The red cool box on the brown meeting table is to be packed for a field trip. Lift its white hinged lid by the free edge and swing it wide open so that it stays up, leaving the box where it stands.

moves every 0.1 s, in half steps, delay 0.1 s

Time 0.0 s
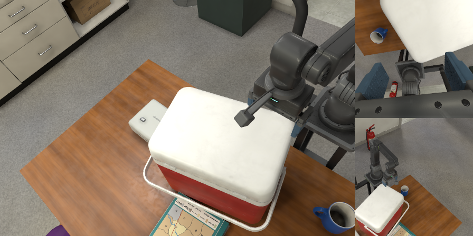C556 R530636334500600500426500568094

hold
R500506516498500501500
R499516541495498503500
R496526567493496504500
R496536585490494506500
R496542596490492508500
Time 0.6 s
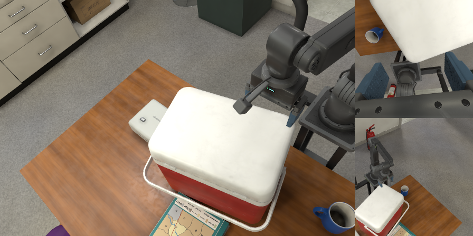C556 R530641347497600495425501566094

R495546598489492510500
R493548597488492509500
R490552594486490509500
R487556591485490511500
R486562587485490513500
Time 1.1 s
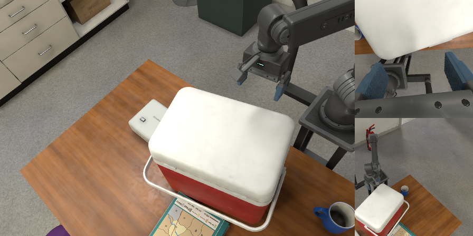C556 R528653370491598483420503560094

R484570578482488514500
R478578569480486514500
R473582551480486516500
R470582530480486516500
R473570510483488512500
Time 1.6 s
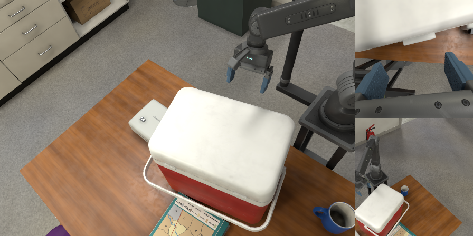C556 R522672387481591464413501550094

R478552497488492509500
R487530493492494506500
R495512497
hold
R500500500
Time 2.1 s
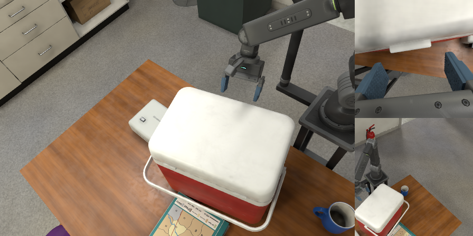C556 R518682387478587455410500544094

hold
R500502498
R498512489
R496520481
R495522478
R494518482500500500460
R495514488500500500460
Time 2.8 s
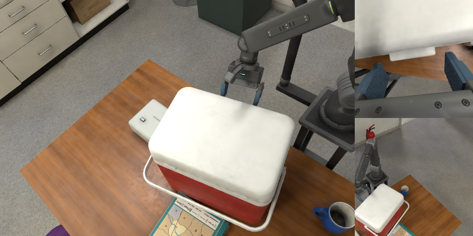C556 R518686383478587455410500544094

R496508493500500500460
hold
R500500500500502500460
R500500500500502500460
R500500500500500500460
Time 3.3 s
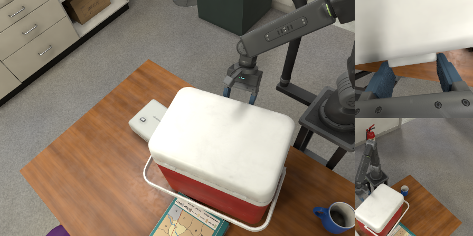C556 R517687382478587456411500545070

R500500500500500500490
R500500500500500500490
R500500500500500500490
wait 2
R500486500
R500470498
R499446496498500501500
R496430491
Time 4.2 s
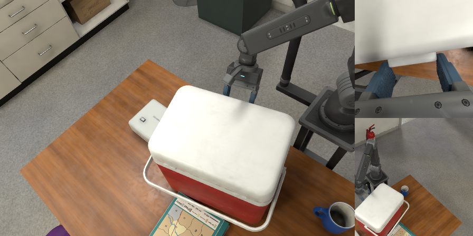C556 R517684382478587456411500545070

R492414484
R488404474
R484398465
R479400458
R475404449
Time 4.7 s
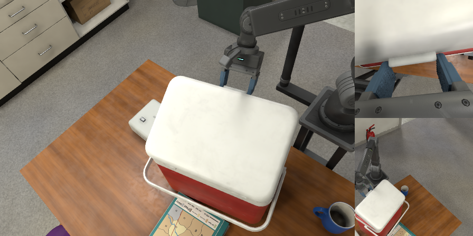C556 R514660376478587456411500545070

R473410442495498503500
R468416435
R465422430
R463430423
R460438419
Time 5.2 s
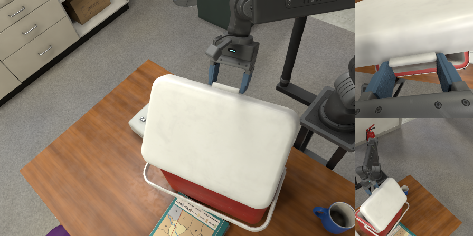C556 R505636358477586455411500545070

R457446414498498501500
R456454409
R454464407
R453472405498498501500
R453482405
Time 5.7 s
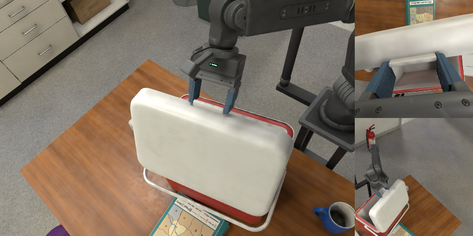C556 R494624337477586455411500545070

R456490407498500501500
R459498414
R463502423
R468506435495498503500
R476508447
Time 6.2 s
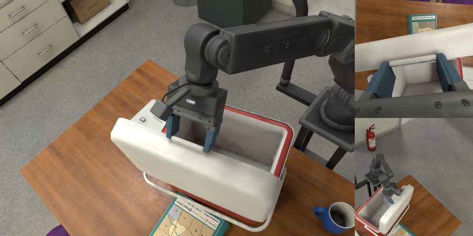C556 R484623315477586454411500545070

R481508460
R487508470
R492506484
hold
hold
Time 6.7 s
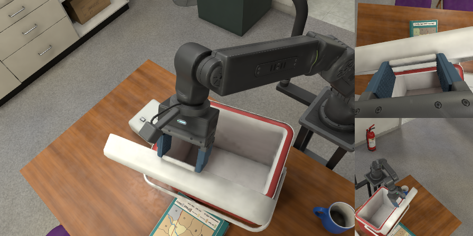C556 R480624308477585453411500545070

hold
R500502500500500500510
R500502500500500500508
hold
hold
hold
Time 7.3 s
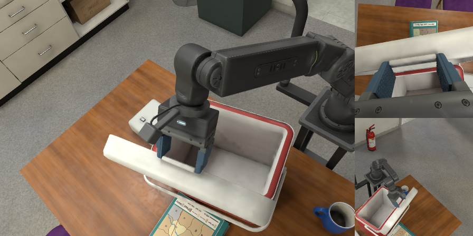C556 R480624307477585453410500545075

hold
R501496506500500502516
R506480518
R514462534
R523446549
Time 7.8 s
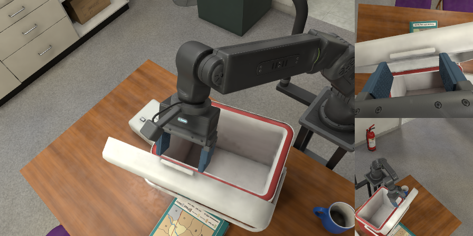C556 R481623309476585453410499545081

R528436556
R526442554
R521452542
R513474524
R504492509
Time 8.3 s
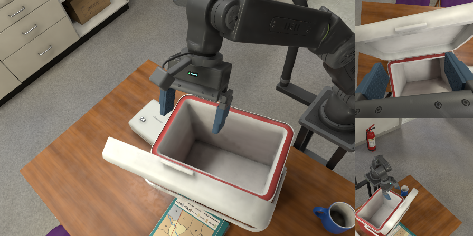C556 R487608322476585453411499545094

hold
hold
hold
hold
hold
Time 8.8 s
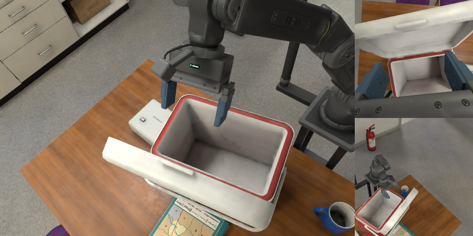C556 R487607323476585453410499545094

hold
hold
hold
hold
hold
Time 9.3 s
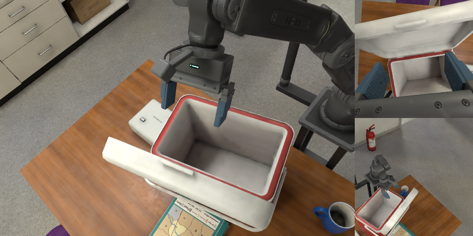C556 R487607323476585453411499545094

done
